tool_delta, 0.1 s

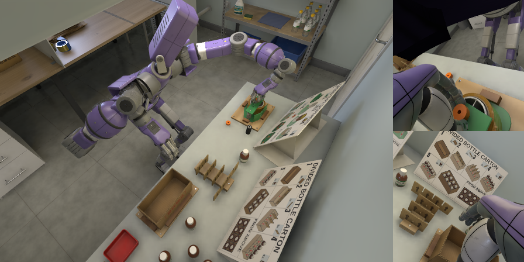R -148 697 441, 0 100 0, 80 0 -60, 96, tips 15 -12 123, 21 106 124, 4 106 125, -13 107 122. L 312 843 823, 1 100 1, 93 -1 37, 20, tips 13 -30 124, 23 -65 125, 6 -64 125, -10 -41 65. Base. Camera 935, -3 81 59, 100 3 0

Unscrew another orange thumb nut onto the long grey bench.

R500500500500500500500t500500500 L501500500501500440484t505475491i498512496m499511495r500500497 B500500500
